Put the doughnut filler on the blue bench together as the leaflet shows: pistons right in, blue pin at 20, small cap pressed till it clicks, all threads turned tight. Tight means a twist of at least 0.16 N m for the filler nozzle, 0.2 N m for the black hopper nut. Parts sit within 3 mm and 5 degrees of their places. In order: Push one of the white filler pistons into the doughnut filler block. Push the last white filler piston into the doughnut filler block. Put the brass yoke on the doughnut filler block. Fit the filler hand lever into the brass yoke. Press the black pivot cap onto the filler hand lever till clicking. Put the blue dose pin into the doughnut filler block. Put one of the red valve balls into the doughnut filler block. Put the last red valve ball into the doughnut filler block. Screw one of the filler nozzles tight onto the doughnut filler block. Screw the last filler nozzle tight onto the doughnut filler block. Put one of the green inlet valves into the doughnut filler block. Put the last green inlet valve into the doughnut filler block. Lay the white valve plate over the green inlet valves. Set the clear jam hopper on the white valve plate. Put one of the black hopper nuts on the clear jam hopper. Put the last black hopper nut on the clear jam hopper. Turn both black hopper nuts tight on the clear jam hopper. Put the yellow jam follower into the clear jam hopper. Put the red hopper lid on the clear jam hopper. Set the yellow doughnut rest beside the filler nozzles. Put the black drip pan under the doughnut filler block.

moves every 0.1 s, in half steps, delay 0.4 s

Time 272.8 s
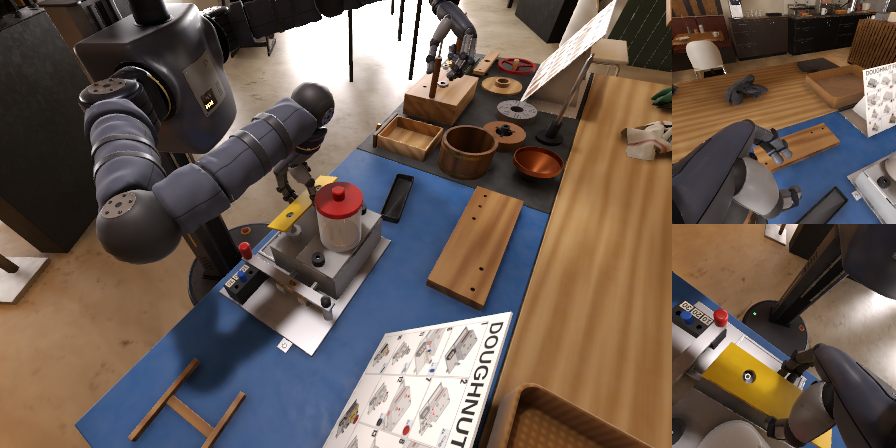C549 R476620374525595481420531551049t515514624i524578625m506578625r490543556l478542551e434574316 L555579430464582456422500563035t515478624i523428625m506428625r490460566l478461560e493561514

R500520500
R500520500
R500518500
hold
R500502502
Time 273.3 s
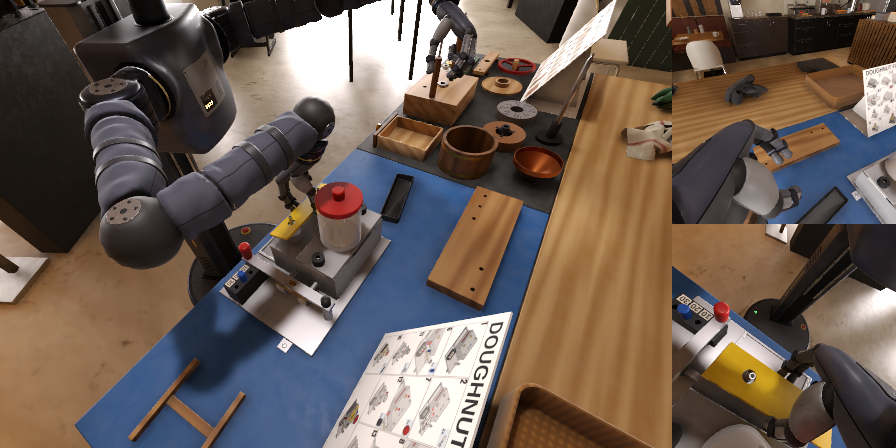C549 R477626374525595481420531551049t515514624i524578625m506578625r490543556l478542551e434577316 L554579430464582456422500563035t515478624i523428625m506428625r490460566l478461560e493561514

hold
hold
Rt500513498i499493499m500494499 L493514496502498498500t500496500i500504500m500504500
R500498500t500505500i500498500m500498500 L486530491505496495500t500495500i500505500m500505500
Rt500499500i500501500m500501500 L480544487508494494500i500505500m500505500
Rt500498500i500502500m500502500 L473558482512494490500t500496500i500505500m500505500e495500523
